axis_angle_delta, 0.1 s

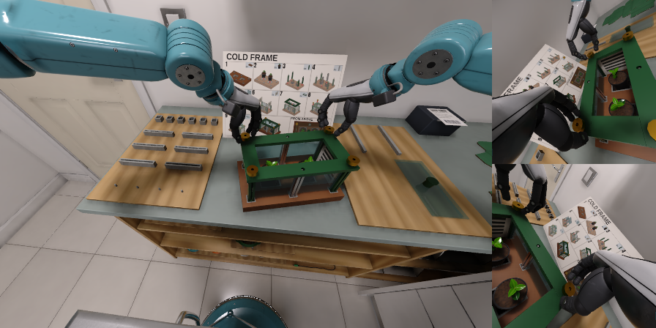R 587 -188 983, 0 -1 -100, 84 54 -1, 32, tips 15 23 124, 24 70 125, 7 71 125. L 533 44 981, -1 0 -100, -80 59 1, 31, tips 15 -24 124, 24 -70 126, 6 -70 125. Base. Head 6 49. Camera 190 8 1256, 66 7 -75, 10 -100 0

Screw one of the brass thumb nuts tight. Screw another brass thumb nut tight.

right position: 0.1 -0.1 0.0; rotation: 0.00 0.00 1.00 23.5; gripper: 3.2; thumb: 0.0 -0.1 0.0; index: 0.0 0.0 0.0
left position: 0.0 -0.1 0.0; rotation: 0.00 0.00 1.00 24.0; thumb: 0.0 0.1 0.0; middle: 0.0 0.1 0.0
base: 0.0 0.0 0.0
head: 0.1 -0.1
